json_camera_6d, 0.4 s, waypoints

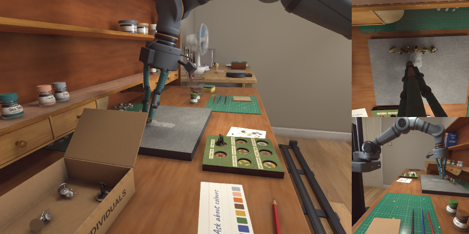R -79 -15 621, -24 92 31, -40 -38 83, 15. Base. Camera 245, -2 -95 -32
{"arm": {"position": [-0.079, -0.015, 0.621], "rotation": [-0.885, -0.081, -0.459, -0.398, -0.382, 0.834], "gripper": 0.015}, "base": [0.000, 0.000, 0.000]}

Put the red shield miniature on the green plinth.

{"arm": {"position": [-0.057, -0.051, 0.588], "rotation": [-0.934, -0.120, -0.337, -0.275, -0.362, 0.891], "gripper": 0.010}, "base": [0.000, 0.000, 0.000]}
